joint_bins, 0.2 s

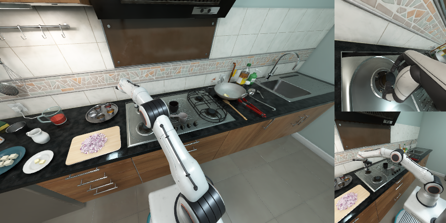R joints -17 52 52 -56 74 54, 843 139 49, -3 1 -100, 71 -70 -3, 24, tips 24 35 155, 24 97 156, 9 64 89, -14 61 80, -31 60 72. Torso joints 524. Base. Head -16 42. Camera 23 134 679, 71 -21 -67, -28 -96 0

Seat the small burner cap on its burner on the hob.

128 128 128 128 128 128 17 128 128 128 128 128 128 128 128 128 128 128 128 128 128 128 128 128 128 128 128 128
